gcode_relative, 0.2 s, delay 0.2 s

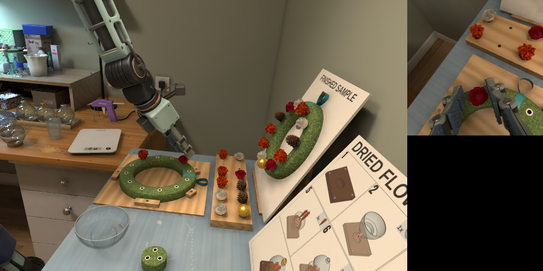R 590 81 61, 54 23 -81, 39 -92 0, 36. Camera 415 -603 410, 30 87 -40, 95 -29 7

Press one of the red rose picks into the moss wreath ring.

G4 P0
